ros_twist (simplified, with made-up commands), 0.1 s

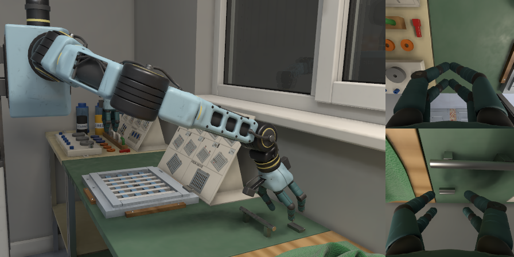R 576 -468 67, 49 3 -87, -5 100 1, 52, tips 18 -34 131, 19 34 131, -19 34 131, -19 -34 131. L 352 375 136, 0 0 -100, 0 -100 0, 0, tips 19 6 131, 19 -7 131, -19 -9 130, -19 4 130. Base. Camera -47 -1134 421, 46 87 -18, 89 -46 3

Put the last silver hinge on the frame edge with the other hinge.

right_twist: {linear: {x: 0.033, y: -0.015, z: -0.002}, angular: {x: 0.01, y: -0.08, z: -0.02}}
right_gripper: {position: 0.052}
right_thumb: {thumb_x: 0.000, thumb_y: 0.000, thumb_z: 0.000}
right_index: {index_x: 0.000, index_y: 0.000, index_z: 0.000}
right_middle: {middle_x: 0.000, middle_y: 0.000, middle_z: 0.000}
right_ring: {ring_x: 0.000, ring_y: 0.000, ring_z: 0.000}
left_twist: {linear: {x: 0.000, y: 0.000, z: 0.000}, angular: {x: 0.00, y: 0.00, z: 0.00}}
left_gripper: {position: 0.000}
left_thumb: {thumb_x: 0.000, thumb_y: 0.000, thumb_z: 0.000}
left_index: {index_x: 0.000, index_y: 0.000, index_z: 0.000}
left_middle: {middle_x: 0.000, middle_y: 0.000, middle_z: 0.000}
left_ring: {ring_x: 0.000, ring_y: 0.000, ring_z: 0.000}
cmd_vel: {linear: {x: 0.000, y: 0.000}, angular: {z: 0.00}}
